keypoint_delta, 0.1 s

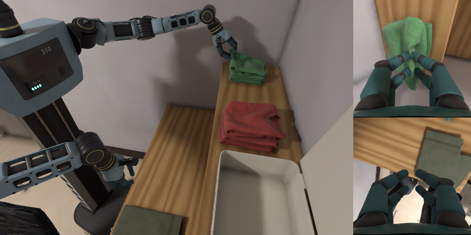R -204 615 367, 19 97 17, 4 16 -99, 12, tips 19 -14 131, 19 14 131, -19 14 131, -19 -14 131. L 247 438 914, 55 82 -14, -80 57 20, 0, tips 19 5 132, 19 -10 132, -19 -9 132, -19 10 132. Base. Camera 921, -3 67 74, 100 5 0

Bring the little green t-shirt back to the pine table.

R500500500501501495500499504t500501500i500500500m500500500r500500500 L499495499501499501501498501t500471480i500541469m500540469r500460470 B500500500
